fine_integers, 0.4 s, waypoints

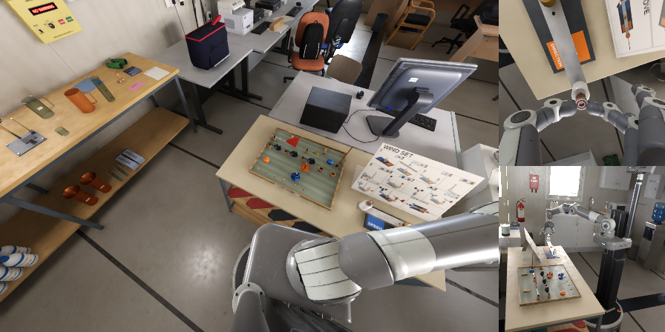R 330 -712 155, 4 -1 -100, 81 -59 4, 14, tips 0 -20 158, 30 96 176, 0 17 161, -30 95 177. Base. Camera 7 174 925, 52 14 -85, 25 -97 0
32974,-71165,15481,27789,14090,442,1395,0,-2010,15803,3034,9568,17629,0,1715,16057,-3034,9482,17652,0,0,0

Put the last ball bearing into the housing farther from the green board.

32961,-71217,14715,27785,14087,452,0,0,-1694,15629,3034,9561,17635,0,1212,15737,-3034,9475,17659,-2,-2,-1
